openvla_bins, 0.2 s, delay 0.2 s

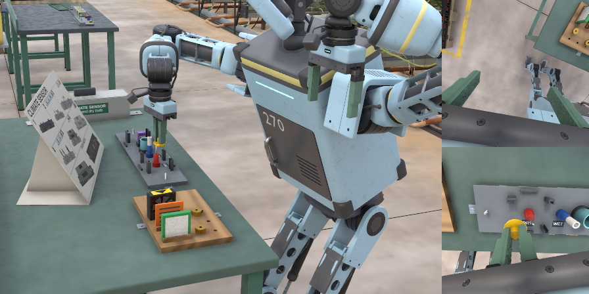R -180 -26 1802, -3 93 36, -59 -31 75, 13. L 221 -88 1215, -3 93 36, -51 -33 80, 110. Base. Camera 754, 4 -93 -36

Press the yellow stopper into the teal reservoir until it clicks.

115 113 158 128 128 128 0 128 128 128 128 128 128 255 128 128 128
